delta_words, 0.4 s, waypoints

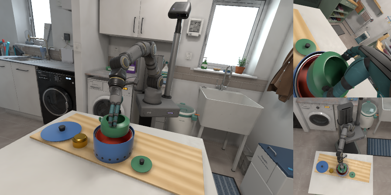R -88 262 488, 0 100 0, 3 0 -100, 81, tips 13 -15 100, 18 96 100, 3 95 102. Camera 422, 4 33 94, 99 -12 0

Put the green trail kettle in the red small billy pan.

R left 3 near 1 tipaway 0t499511503i500492503m500493502
